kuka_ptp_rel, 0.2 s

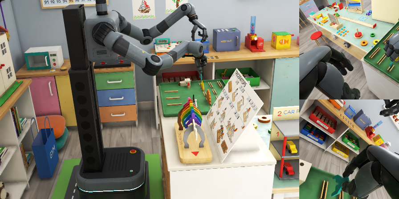R joints 51 27 -53 86 62 -51 -19, 626 68 109, 17 8 -98, 29 95 13, 0, tips 16 33 123, 24 55 125, 6 44 72, -13 40 64. L joints 39 37 0 91 60 -97 7, 633 275 255, -22 -24 -95, -92 36 12, 42, tips 17 -17 124, 26 -76 125, 6 -76 124, -13 -40 66. Torso joints 635. Base. Camera 344 -1961 814, -2 92 -40, 100 0 -6

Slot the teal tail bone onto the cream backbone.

R: GRIP(0.0)
R: SET_middle({middle_x 0.0, middle_y 0.0, middle_z -1.3})
R: SET_ring({ring_x 0.0, ring_y 0.0, ring_z -1.3})
L: GRIP(42.2)
